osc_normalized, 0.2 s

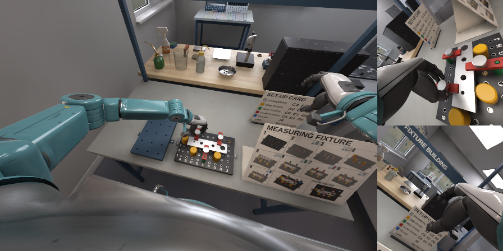R 502 -269 384, 56 0 -83, 83 0 56, 65, tips 15 6 125, 24 87 125, 7 87 126. L 470 64 98, -1 1 -100, -64 77 1, 32, tips 15 -23 124, 24 -70 125, 7 -70 125. Base. Head 14 53. Camera 97 18 659, 58 15 -80, 25 -97 0

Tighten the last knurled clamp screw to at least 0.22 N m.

[0.000, 0.000, 0.000, 0.000, 0.000, 0.000, -0.37, 0.000, 0.000, 0.000, 0.000, 0.000, 0.000, 0.000, 0.000, 0.000, -0.002, -0.001, 0.002, 0.002, 0.005, 0.481, 0.33, 0.000, 0.000, 0.000, 0.000, -0.007, 0.000, 0.000, 0.000, 0.000, 0.000, 0.000, 0.000, 0.000, 0.000]
